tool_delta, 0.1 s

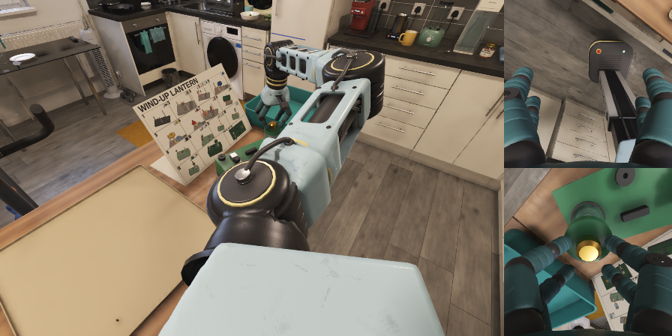R 69 439 680, -2 100 8, -97 0 -25, 34, tips 18 -25 131, 19 25 131, -19 24 131, -19 -24 131. L -303 278 -275, 0 100 0, 12 0 99, 112, tips 19 66 131, 19 -66 131, -19 -66 131, -19 66 131. Base. Head -83 44. Camera 623, 0 69 72, 100 0 0

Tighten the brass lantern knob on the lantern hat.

R500504500497500466501t500500500i500500499m500500500r500499500 L500500500500500500500 B500500500 E501500
